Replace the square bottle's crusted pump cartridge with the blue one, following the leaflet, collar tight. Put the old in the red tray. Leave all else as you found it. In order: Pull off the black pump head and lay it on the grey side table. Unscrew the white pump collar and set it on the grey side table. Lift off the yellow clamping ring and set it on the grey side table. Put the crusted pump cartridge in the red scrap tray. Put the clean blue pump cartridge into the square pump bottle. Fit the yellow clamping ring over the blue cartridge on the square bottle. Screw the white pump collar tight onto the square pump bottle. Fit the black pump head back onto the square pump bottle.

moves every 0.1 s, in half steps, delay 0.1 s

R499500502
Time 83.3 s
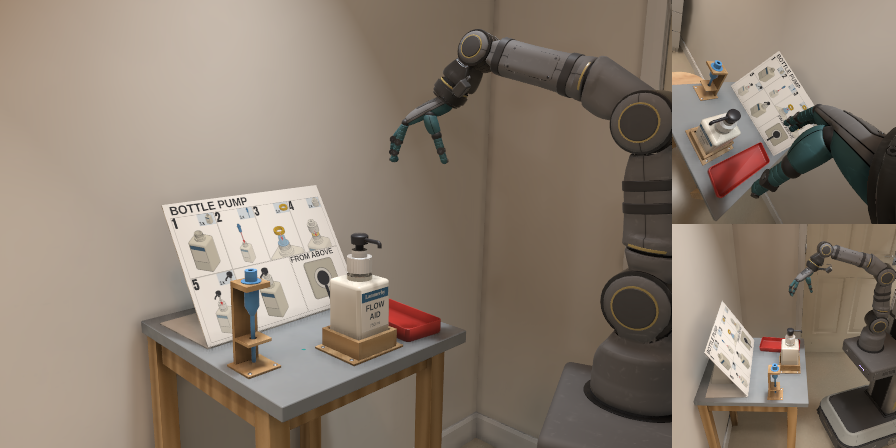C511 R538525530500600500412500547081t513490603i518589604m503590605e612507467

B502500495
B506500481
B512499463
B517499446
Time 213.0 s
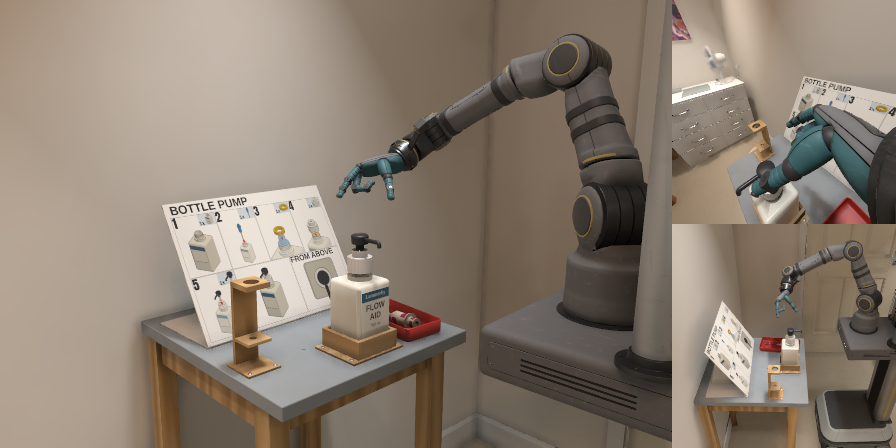C511 R514541531478564427404500529061t513490603i513590603m505537562e600485507

R508466525
hold
hold
R500498503
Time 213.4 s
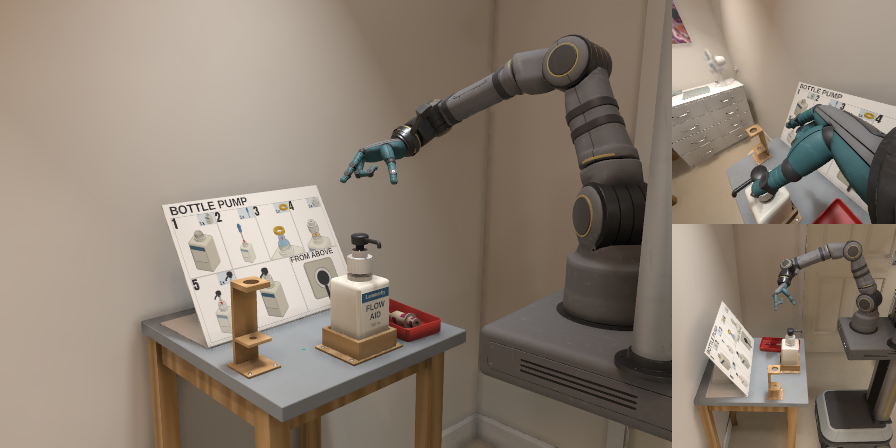C511 R515536535478564427404501529060t513490603i513588604m505537562e600486507

hold
hold
hold
hold
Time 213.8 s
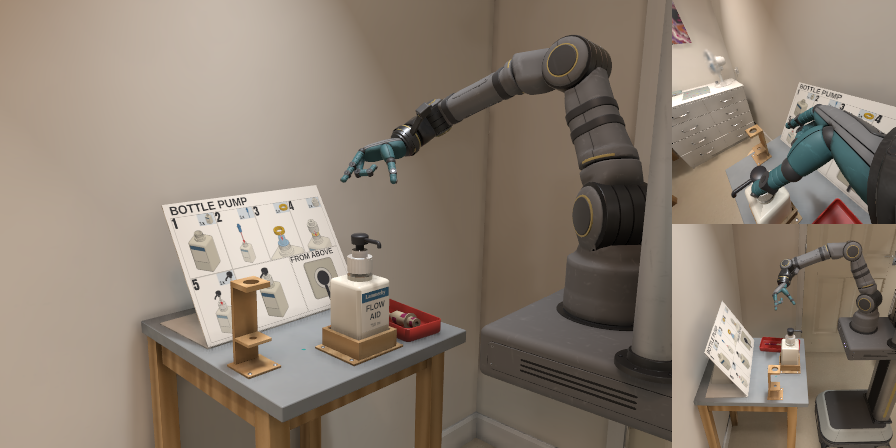C511 R515536535478564427404501529060t513490603i513588604m505537562e600486507

hold
hold
hold
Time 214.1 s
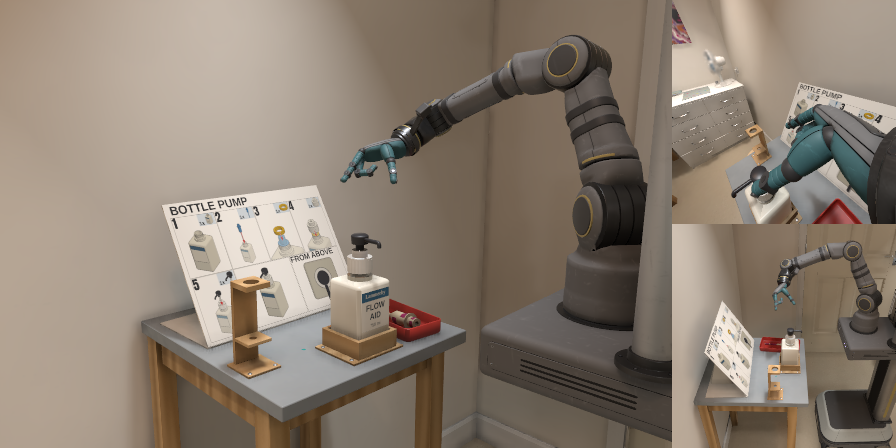C511 R515536535478564427404500529060t513490603i513588604m505537562e600486507

hold
hold
hold
hold
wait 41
done
